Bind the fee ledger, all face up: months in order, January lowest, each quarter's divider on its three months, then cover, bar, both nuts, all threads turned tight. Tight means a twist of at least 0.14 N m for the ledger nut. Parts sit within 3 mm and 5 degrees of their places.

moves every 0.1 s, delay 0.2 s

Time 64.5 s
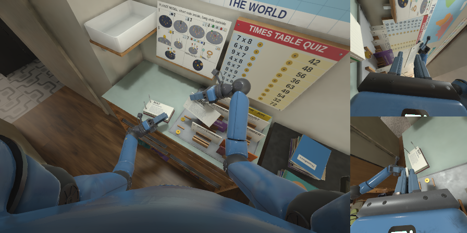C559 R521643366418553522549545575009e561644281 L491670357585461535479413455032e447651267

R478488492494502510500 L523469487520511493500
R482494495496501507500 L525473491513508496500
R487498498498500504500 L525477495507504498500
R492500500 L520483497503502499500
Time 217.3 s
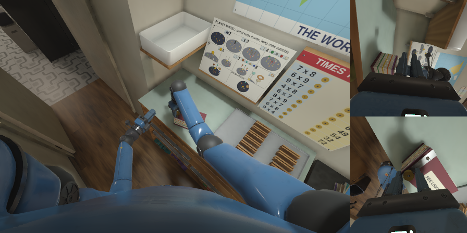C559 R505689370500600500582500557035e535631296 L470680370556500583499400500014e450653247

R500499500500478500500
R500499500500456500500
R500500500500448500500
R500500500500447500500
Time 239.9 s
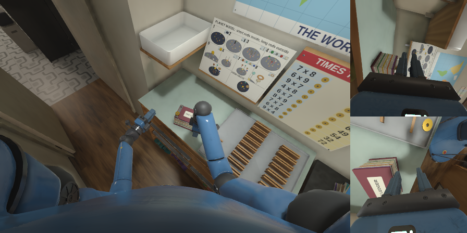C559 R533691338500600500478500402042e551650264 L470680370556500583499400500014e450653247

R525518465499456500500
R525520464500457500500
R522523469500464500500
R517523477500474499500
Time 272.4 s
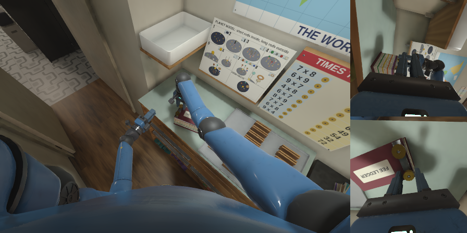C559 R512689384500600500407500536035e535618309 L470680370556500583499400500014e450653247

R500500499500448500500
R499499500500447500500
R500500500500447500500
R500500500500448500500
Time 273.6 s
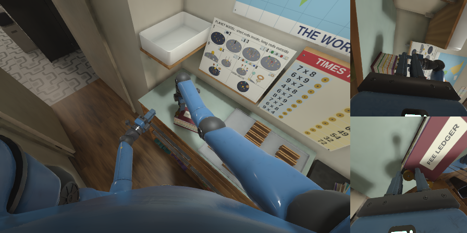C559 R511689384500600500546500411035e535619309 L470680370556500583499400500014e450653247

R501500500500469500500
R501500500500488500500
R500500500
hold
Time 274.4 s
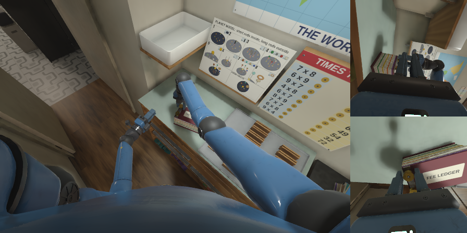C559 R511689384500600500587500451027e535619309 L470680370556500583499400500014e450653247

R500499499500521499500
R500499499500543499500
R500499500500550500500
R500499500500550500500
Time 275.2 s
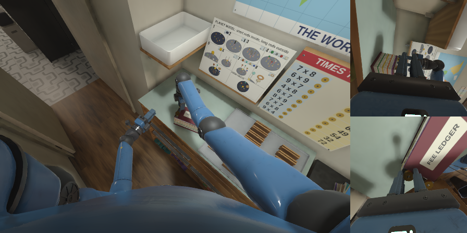C559 R511689384500600500507500400027e535619309 L470680370556500583499400500014e450653247

R500499500500550500500
R500499500500551500500
R500499500500551500500
R500499500500550500500
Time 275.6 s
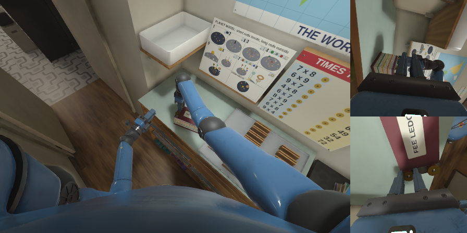C559 R511689384500600500443500418027e535619309 L470680370556500583499400500014e450653247

R500499500500550500500
R500499500500551500500
R500499500500550500500
R500499500500550500500
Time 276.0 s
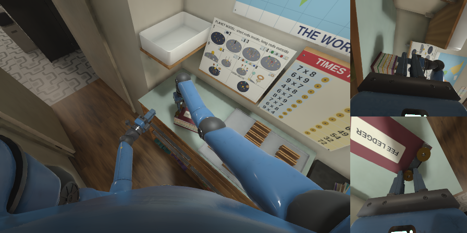C559 R511689384500600500402500481027e535619308 L470680370556500583499400500014e450653247

R500499500500551500500
R500499500500547500500
R501500500499529500500
R500500500500511500500
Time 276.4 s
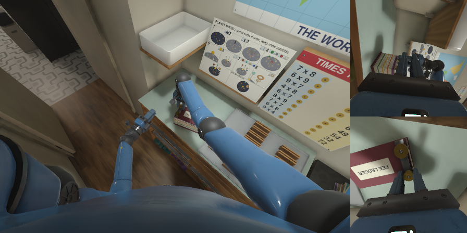C559 R511690384500600500416500554027e535619308 L470680370556500583499400500014e450653247

hold
hold
R500500499500508500500
R500500499500514500500
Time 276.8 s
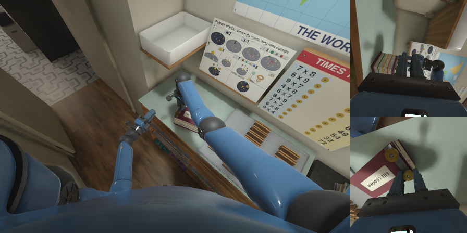C559 R511689384500600500433500574027e535619309 L470680370556500583499400500014e450653247

R500500500500511500500
hold
hold
R500500500500507500500
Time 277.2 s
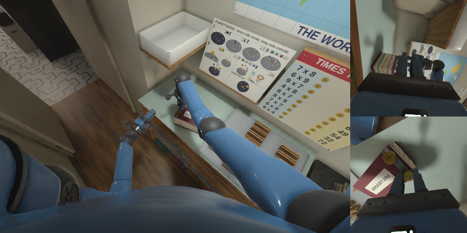C559 R511689384500600500444500583027e535619309 L470680370556500583499400500014e450653247

R500500500500514500500
R500500500500510500500
hold
R500500500500502500500
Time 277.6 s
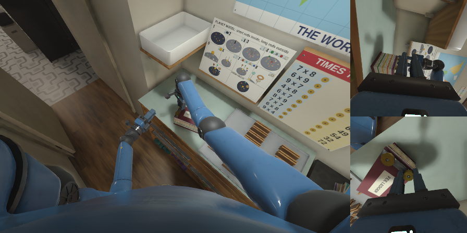C559 R511690384500600500454500589027e535619309 L470680370556500583499400500014e450653247

hold
R500500500500503500500
R500500500500509500500
R500500500500515500500
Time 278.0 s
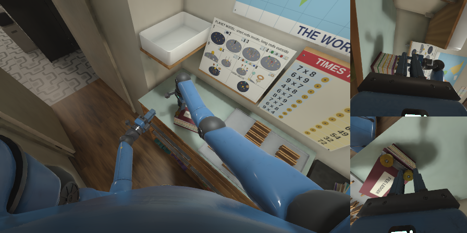C559 R511690384500600500455500589026e535619309 L470680370556500583499400500014e450653247

R500500500500511500500
hold
R500499500500502500500
hold
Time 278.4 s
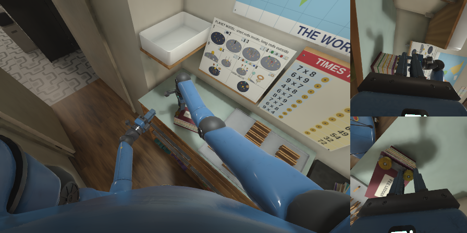C559 R511690384500600500468500595027e535619309 L470680370556500583499400500014e450653247

hold
R500500500500501500510
R500500500500501500509
hold
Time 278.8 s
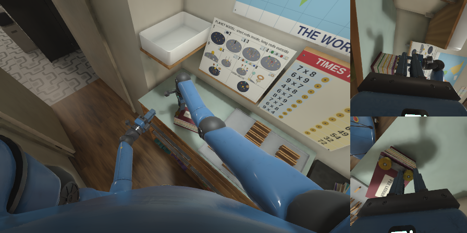C559 R511690384500600500469500595027e535619309 L470680370556500583499400500014e450653247

hold
hold
hold
R500499499
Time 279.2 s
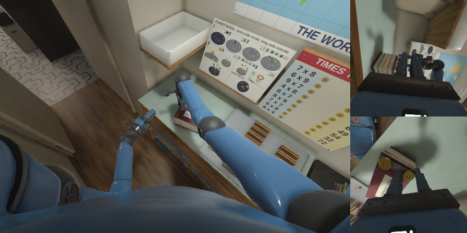C559 R511690384500600500469500595036e535618309 L470680370556500583499400500014e450653247

hold
hold
hold
R500496500
R500490500
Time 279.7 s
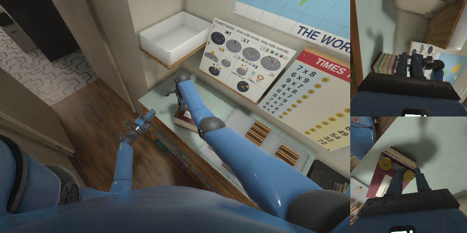C559 R511689384500600500469500595036e535619309 L470680370556500583499400500014e450653247

R501481500499500500500
R503471500497500499514
R505464500496501499500
R506462500495501499500
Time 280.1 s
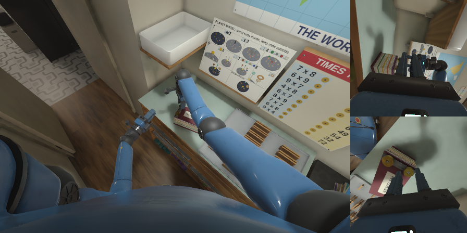C559 R512683384500600499469501595036e535619308 L470680370556500583499400500014e450653247

R506470499496501499500
R504481499497501499500
R502491499498500499500
hold
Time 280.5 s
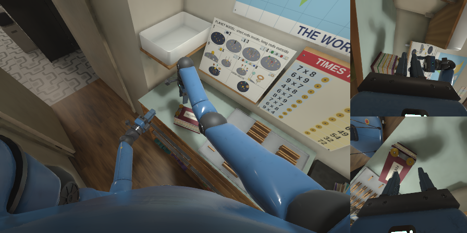C559 R514669384502600493471507595050e536615311 L470680370556500583499400500014e450653247

hold
hold
hold
hold
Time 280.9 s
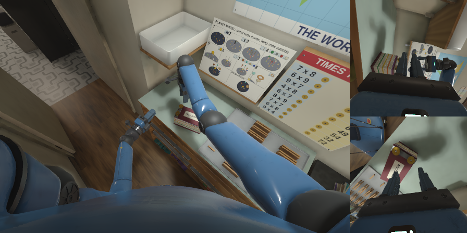C559 R514668384502600492471509595050e536614312 L470680370556500583499400500014e450653247

hold
hold
hold
hold
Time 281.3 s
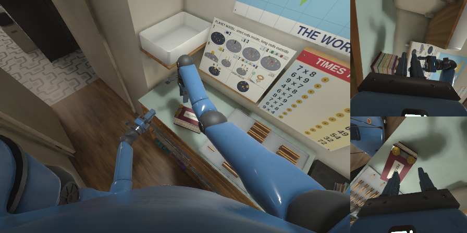C559 R514668384502600492471509595050e536614312 L470680370556500583499400500014e450653247

hold
hold
hold
hold
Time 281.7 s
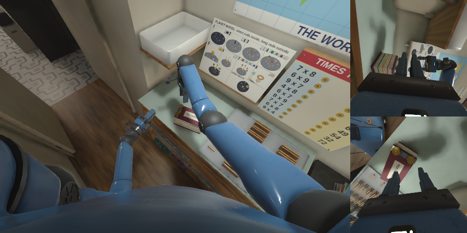C559 R514668384502600492471509595050e536614312 L470680370556500583499400500014e450653247

done
